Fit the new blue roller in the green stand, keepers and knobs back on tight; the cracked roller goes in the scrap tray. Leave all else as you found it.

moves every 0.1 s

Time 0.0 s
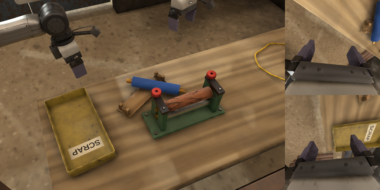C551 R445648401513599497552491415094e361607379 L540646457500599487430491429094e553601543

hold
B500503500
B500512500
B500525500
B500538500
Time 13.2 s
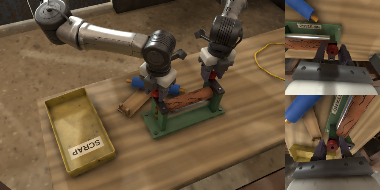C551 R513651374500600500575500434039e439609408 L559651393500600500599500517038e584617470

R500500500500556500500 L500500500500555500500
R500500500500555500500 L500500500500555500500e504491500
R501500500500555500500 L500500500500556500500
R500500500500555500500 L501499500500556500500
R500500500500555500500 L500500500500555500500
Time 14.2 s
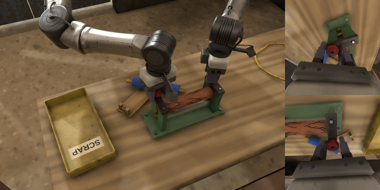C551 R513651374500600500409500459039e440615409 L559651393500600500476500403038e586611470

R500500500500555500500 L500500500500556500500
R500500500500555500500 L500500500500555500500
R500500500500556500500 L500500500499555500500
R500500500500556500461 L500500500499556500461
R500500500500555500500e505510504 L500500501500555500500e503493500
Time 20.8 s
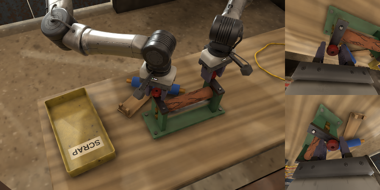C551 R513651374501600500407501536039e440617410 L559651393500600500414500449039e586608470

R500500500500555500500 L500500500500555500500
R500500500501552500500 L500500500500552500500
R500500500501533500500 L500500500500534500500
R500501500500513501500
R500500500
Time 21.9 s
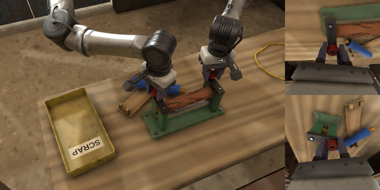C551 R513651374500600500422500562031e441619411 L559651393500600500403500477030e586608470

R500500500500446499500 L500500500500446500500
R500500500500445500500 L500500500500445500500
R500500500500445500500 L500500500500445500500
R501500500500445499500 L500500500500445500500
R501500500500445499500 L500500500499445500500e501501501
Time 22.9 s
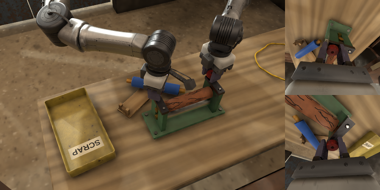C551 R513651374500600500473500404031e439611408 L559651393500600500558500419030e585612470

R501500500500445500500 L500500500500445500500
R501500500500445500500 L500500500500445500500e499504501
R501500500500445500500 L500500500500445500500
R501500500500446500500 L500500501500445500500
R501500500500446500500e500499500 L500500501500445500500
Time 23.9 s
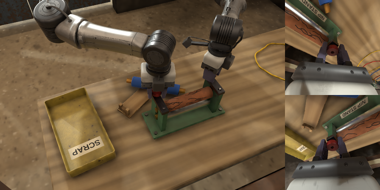C551 R513651374500600500599500512031e438607408 L559651393500600500552500585030e583619470

R501500501500445500500 L500500500500445500500
R501500501500445500500 L500500500500445500500
R501500500500448500510 L500500500500448500510e496506500
R500500500500463500508 L500500500500463500508
R500500500500480500500 L500500500500480500500
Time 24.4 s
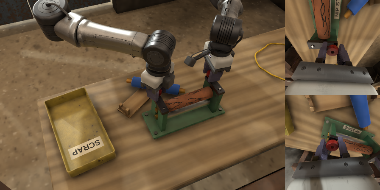C551 R513651374500600500561500579032e438605407 L559651393500600500476500597030e581622470

hold
R500500500500503500500 L500500500500503500500
R500500500500524500500 L500500500500524500500
R500500500500543500500 L500500500500543500500
R500500500500553500500 L500500500500553500500
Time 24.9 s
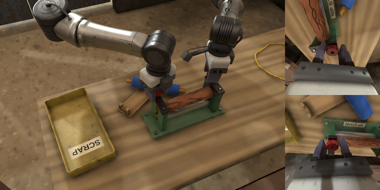C551 R513651374500600500584500554039e438606407 L559651393500600500511500599038e581622470

R500500500500555500500 L500500500500555500500
R500500500500556500500e501507501 L501500500500556500500
R500500500500556500500 L500500500500556500500
R500500501500555500500 L500500500500555500500e505490500
R500500500500555500500 L500500500500555500500
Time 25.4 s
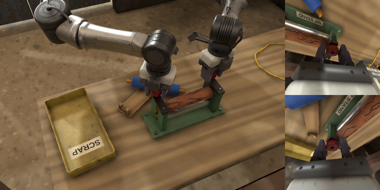C551 R513651374500600500595500468039e438608408 L559651393500600500584500554038e583618470

R500500500500556500500 L501500500500555500500
R500500500500556500500 L500499500500555500500
R500500500500555500500 L500500500500555500500
R500500500500555500500 L500500500500556500500
R500500500500555500500 L500500500500556499500e503491500
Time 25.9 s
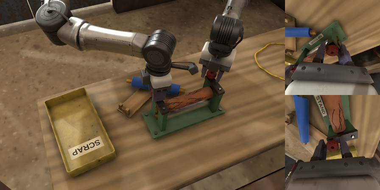C551 R513650374500600500524500403039e439610408 L559651393499600500591501459038e585615470

R500500500500555500500 L500500500500555499500
R500500500500555500500 L500500500500555500500
R500500500500556500500 L500500500500555500500
R500501500500556500500 L500499500500556500500
R500500500500555500500e502509502 L500500500500555500500
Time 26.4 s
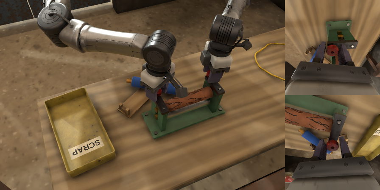C551 R513651374500600500432500427039e439612409 L559651393500600500515500401038e586612470

R500500500500555500500 L500500500500555500500
R500500500500555500500 L500500500500555500500e502493500
R500500500500555500500 L500499500500556500500
R500500500500556500500 L500500500500556500500
R500500500500556500500 L500501500500555500500
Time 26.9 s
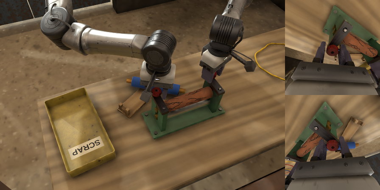C551 R513650374500600500404500527039e440616410 L559651393500600500419500441038e586609470

R500500500500555500461 L500501500500555500461
R500500500500555500500 L500500500500555500500
R500500500500552500500 L500499500500552500500e502493501
R500500500500533500500 L500499500500533500500
R500501501500513500500 L500500500500513500500
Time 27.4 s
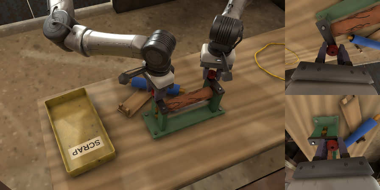C551 R513650374500600500451500587031e441619411 L559651393500600500401500516031e587607470

L500500500
hold
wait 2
R501500500500477500500 L500500500500478500500
R501500500500455500500 L500500500500455500500
R501500500500445500500 L500500500500445500500
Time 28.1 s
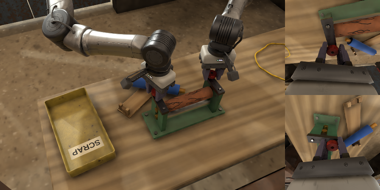C551 R513650374500600500428500569031e441618410 L559651393500600500401500486031e587608470

R501500500500445500500 L500500500500445500500
R501500501500445500500 L500500500500445500500e500501501
R501500501500444500500 L500500500500444500500
R500500501500444500500e499497499 L500500500500444500500
R500500501500444500500 L500500500500444500500
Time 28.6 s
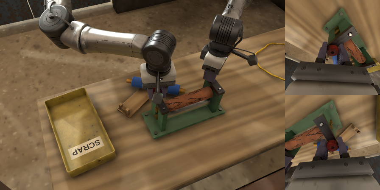C551 R513650374500600500403500477031e440614409 L559651393500600500458500409031e586609470

R500500501500444500500 L500500500500444500500
R500500501500445500500 L500500500500445500500
R500500501500445500500 L500500500500445500500
R500500500500444500500 L500500500500444500500
R500500500500444500500 L500500500500444500500e499503500
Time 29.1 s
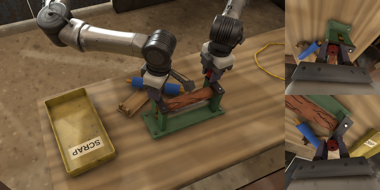C551 R513650374500600500467500406031e439611408 L559651393500600500553500415031e585613470

R500500500500444500500 L500500500500445500500
R500500500500444500500 L500500500500444500500
R500500500500445500500 L500500500500444500500
R500500500500445500500 L500500500500445500500
R500500500500444500500 L500500500500445500500e499504501
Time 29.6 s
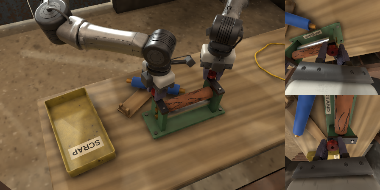C551 R513650374500600500561500421031e439609408 L559650393500600500600500498031e584616470

R500500500500444500500 L500500500500444500500
R500500500500445500500 L500500500500444500500
R500500500500445500500 L500499500500444500500
R500500500500444500500 L500499500500445500500
R500499499500444500500 L500499500500445500500
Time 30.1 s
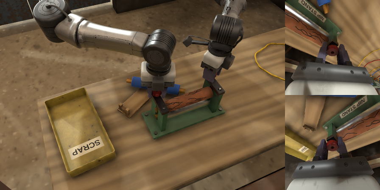C551 R513650374500600500600500508031e438606407 L559650393500600500556500583031e583619470

R500499499500444500500 L500500500500444500500e497506501
R500499500500445500500 L500500500500444500500
R501499500500448500500 L500499500500448500500
R500498500500467500500 L500498500500467500500
R501496500500487500500 L500496500500487500500
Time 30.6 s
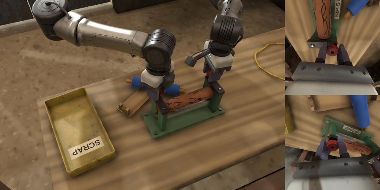C551 R513650374500600500558500582031e438604407 L559650393500600500471500596031e580622469

hold
hold
hold
R500495500 L500495500e503494500
R500491500500503500500 L500491500500504500500e505488499
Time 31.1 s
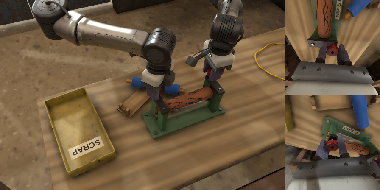C551 R513649374500600500556500583031e438604407 L559649393500600500470500595031e581621469

R500492500500521500500 L500492500500522500500e507485500
R500497500500540500500e501504501 L501497500500542500500e507488501
R500500500500550500500 L501500500500552500500
R500501500500552500500 L500500500500554500500
R500500500500553500500 L500500500500554500500
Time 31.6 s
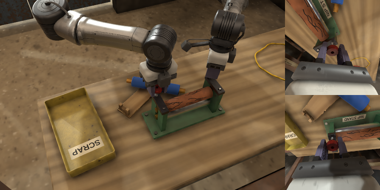C551 R513647374500600500595500531031e438605407 L559647393500600500537500593031e583616469

R500500500500553500500 L500500500500555500500
R500500500500553500500 L500500500500555500500e504491501
R500500500500552500500 L500500500500555500500
R500500500500552500500 L501499500500555500500
R500500500500553500500 L500500500500555500500
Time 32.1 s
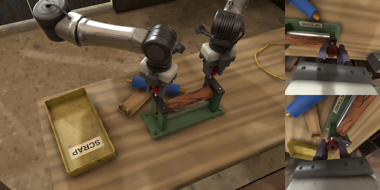C551 R513647374500600500581500442031e439606407 L559647393500600500598500520031e585612469

R500500500500553500500 L500500500500555500500
R500500500500552500500 L500500500500555500500
R500500500500552500500 L500500500500554500500e503492500
R500500500500549500500 L500499500500554500500
R500500500500532500500 L500499500500555500500
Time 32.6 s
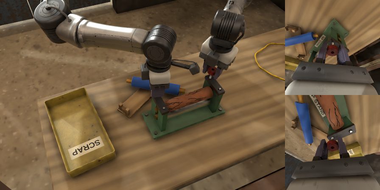C551 R513647374500600500502500400031e439608408 L559647393500600500571500430031e586609469

R500500500500513500500 L500500500500555500500
L500501500500555500500
R500499500 L500499500500552500500
R497494498500503500500 L502494503500536500500
R493489495500507500500 L504489508500520500500
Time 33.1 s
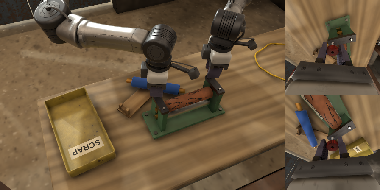C551 R512646374500600500489500401031e439608408 L559646393500600500491500400031e587608470

R485488491500512500500 L507489515500514500500e516493512
R479491488500515500500 L510492522500515500500
R473497485500517500500e481503498 L513497529500517500500
R471502484500518500500 L513501532500518500500
R472507485500518500500 L513505531500518500500
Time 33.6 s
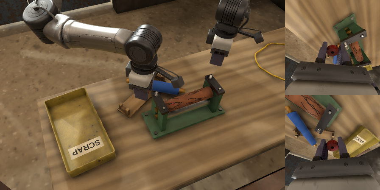C551 R501643367500600500463500407031e430607407 L564643405500600499463500407031e598607479

R474509485500518500500 L512509527501518500500
R479515488500518501500 L511515522501518500500
R485520491500519501500 L508520517500518500500
R490524494500519500500 L505523512500519500500
R493526496500518500500 L503526508501519500500
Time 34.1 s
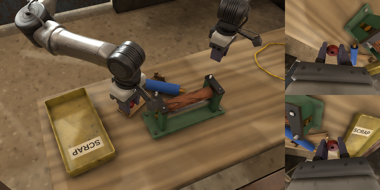C551 R492651361500600500434500425031e424612407 L569651416500600500434500425031e605611489

R496530498500518500500 L502530504500518500500
R499532499500518500500 L501533502500518500500
R500535500500518500500 L501535501500518500500
R500535500499518500500 L500535500500518500500
R500534500499516500500 L500535500500516500500
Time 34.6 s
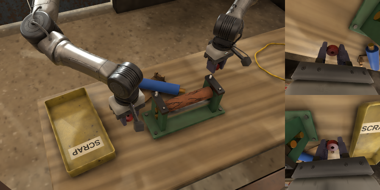C551 R491668361500600500413500450031e425620409 L570668417500600500413500450031e605618491

R500533500500513500500 L500533500500513500500
R500528500500508500500 L500528500499508500500
R500521500 L500521500
R500515500 L500515499
R500510500 L500510499
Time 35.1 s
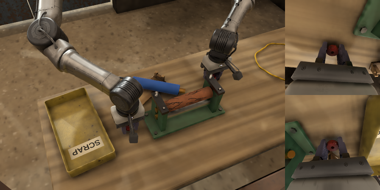C551 R490681361500600500408500462031e426626411 L570681417500600500408500462031e603624491

L500505500
R500501500 L500501500
hold
R500501500
R500501500500500500512 L500500500500500500512
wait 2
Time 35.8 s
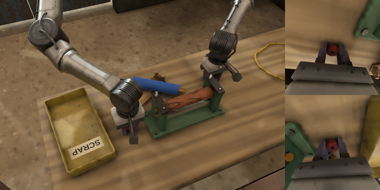C551 R490682361500600500408500462031e427627411 L570682417500600500408500462031e602625491

hold
hold
hold
R500498500 L500499500
R500489500 L500490500
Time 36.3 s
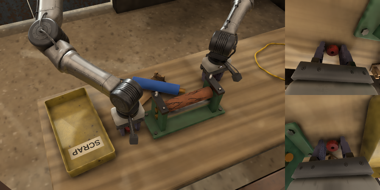C551 R490683361500600500408500462043e427627411 L570682417500600500408500462043e602625491

R500479500499500499500 L500478500499500500500
R501468498494500497500 L501466498494500498500
R501462497489500495500 L501460497488500495500
R501459497485500494500 L501457498485500493500
R501459497483500493500 L501455497483500493500
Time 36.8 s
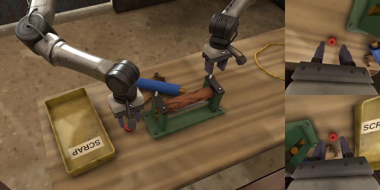C551 R491666360506599486408500461043e418621409 L570666417506599485408500462043e607618495

R503459497482500493500 L501457493483500493500
R505461498483500493500 L500460489482500493500
R510466499483500493500 L496466484482500493500
R514471501483500493500 L495472478483500493500
R522476505482500492500 L492479470483500493500
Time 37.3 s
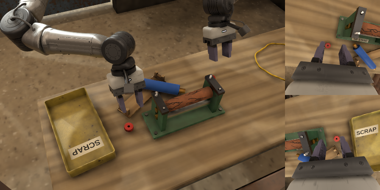C551 R494649359517590459408500462043e411616409 L569647411517589458408500462043e609612496

R528481507482500492500 L490485462482500493500
R534488510483500493500 L488491458482500493500
R536494511484500493500 L488495458483500493500
R534503509487500495500 L490504464487500495500
R527512505491500497500 L493513471492500497500
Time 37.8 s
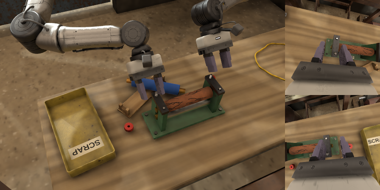C551 R511642364528569433408500462043e418620409 L564642390528569433408500462043e601614485

R518519501 L497520479496500498500
R511523498499500499500 L499523486
R505521498 L500522494
R502517500 L500518498
R500510501 L500510500
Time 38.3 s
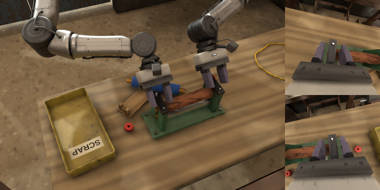C551 R517652364529566431408500462043e423625411 L563652383529566430408500462043e597619482

hold
hold
R500500499500500500460 L500500500500500500460
R500500500500500500460 L500500500500500500460
R500500500500500500460 L500500500500500500460
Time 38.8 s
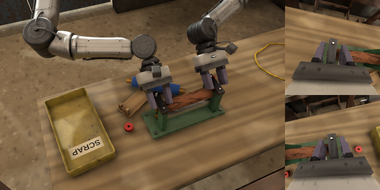C551 R517653364529566430408500462042e423626411 L563653383529566430408500462043e597620482

R500499500500500500463
L500500500500500500460
hold
hold
hold
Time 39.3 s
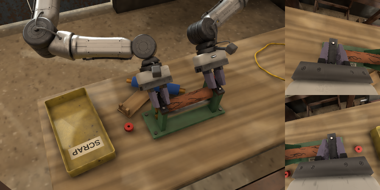C551 R517653364529566431408500462024e423626411 L563653383529566430408500462023e597620482

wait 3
R500492500 L500492500
R500484500 L500485500
R500478500 L501479499
R500477499 L501477500
R498472496 L504471500
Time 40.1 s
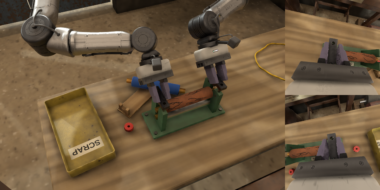C551 R517645364529566431408500462024e423622410 L563646383529566430408500462023e598616482

R495468488 L509469500
R488478473 L525477500
R482492458 L541491502
R478504452 L551504503
R479510454 L549513503
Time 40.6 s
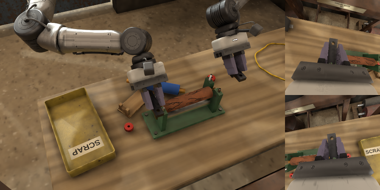C551 R511637351529566431408500462024e420617408 L575637384529566430408500462023e604611488

R482523460 L539527502
R486537470 L526540501
R492549484e503518505 L512550501
R497554495e505521506 L504552501
R500554500e506523508 L500550500
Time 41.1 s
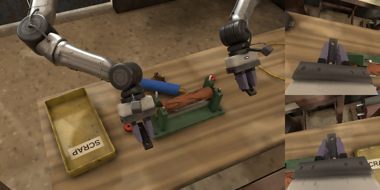C551 R504654335529566431408500462024e421623410 L590656385529566430408500462023e605620493

R501550500e507522508 L500546500
R500539500 L499536500
R500527501 L499525500
R500516500 L500514500
R501510499 L501510500
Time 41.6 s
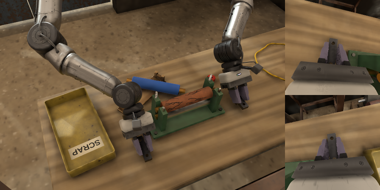C551 R504675336529566431408500462024e424632413 L590676385529566430408500462023e602628493

R501505499
hold
L499500499
hold
R500500500500500500520 L500500499500500500520
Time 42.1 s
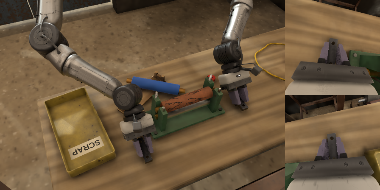C551 R504677335529566430408500462024e425632413 L590677385529566430408500462023e601629493

L500500500
hold
hold
hold
hold
hold
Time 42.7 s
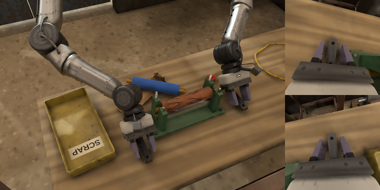C551 R504677335529566430408500462044e425632413 L590677385529566430408500462043e601629493

hold
R500498501
R499490502
R498479504500499500512
R500470506499496501500
R504466507498491502500
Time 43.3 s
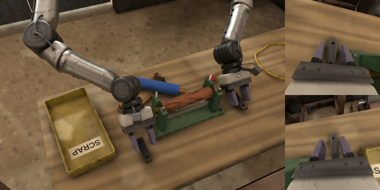C551 R504669337530566431409499460044e421630412 L590677385529566430408500462043e601629493

R508467507497486504500
R510468507496483504500
R511469508495482504500
R511469508495482504500
R512472509496482505500e494478495
